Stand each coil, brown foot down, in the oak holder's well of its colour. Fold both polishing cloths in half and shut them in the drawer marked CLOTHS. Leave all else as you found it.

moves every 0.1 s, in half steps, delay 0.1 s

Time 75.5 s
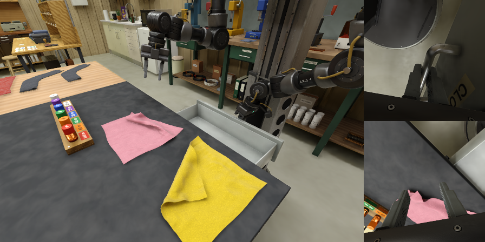C535 R465566425479596483597523506050e539534473 L563626413470595506425480437012e610533354

L545500539498500482500
L525500521
hold
hold
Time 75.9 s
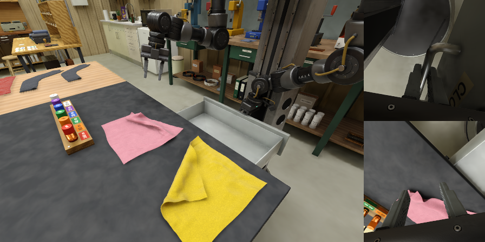C535 R465566425479596483597523506050e539534473 L574626422482598505424489436012e613533361

hold
L500500502498502496514
hold
hold
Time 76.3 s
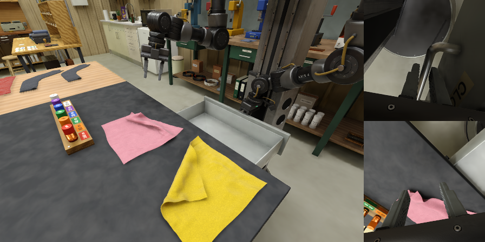C535 R465566425479596483597523506050e539534473 L574626422483598504424489436024e613533361

L498500498500500500500
L498496498
R498502496 L500478498
R495504493 L500452500e495500476
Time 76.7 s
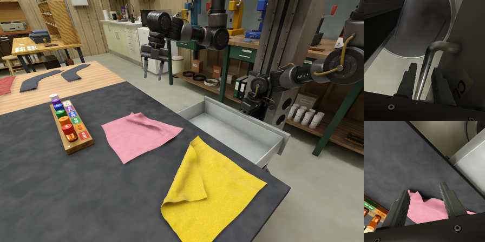C535 R465566425479596483597523506050e539534473 L574625422483598504424489436026e612533361

R494508489500498500500 L500424502e487500465
R494508487500496500500 L496406499e473502461
R492510485500492502500 L489392493502500500500e446502459
R490510483501490504500 L476392483e406504458
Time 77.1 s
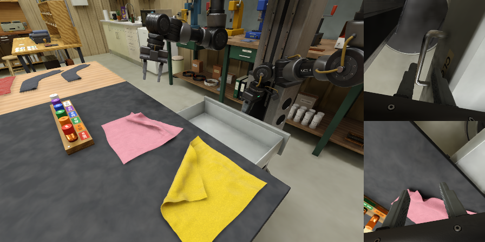C535 R464567423479596483597522508050e538534473 L573611422483598504423490436026e610533356

R490512483501488504500 L451408464
R488512481500488502500 L427434449496500499500
R487512479500488502500 L407460435494500499500
R489512477502488504460 L400476432494500501474
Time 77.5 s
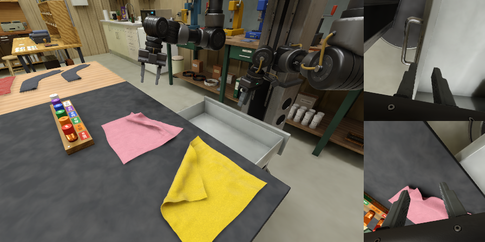C535 R461569420478596482596524515050e535534473 L563595415483598504423489437026e592533347

R489514477502486504460 L400486428494498503500
R489514477501486504460 L398488428494498503500
R487516475501486504465 L396490429494500503500
R483516474501486504500 L396490427494500503500
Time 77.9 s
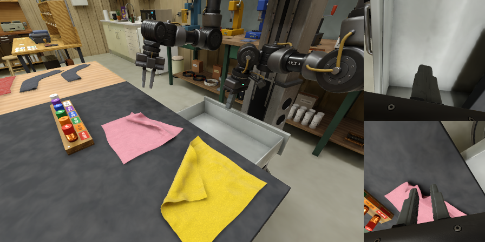C535 R460572416478596481594526523020e531534472 L546592404482598501424487436000e595532343

R483516474502486504500 L396490429
R484518472501484504500 L394490427497498504500
R485516474501484504500 L398490428497500504500
R486516474501486504500 L400488428497500504500
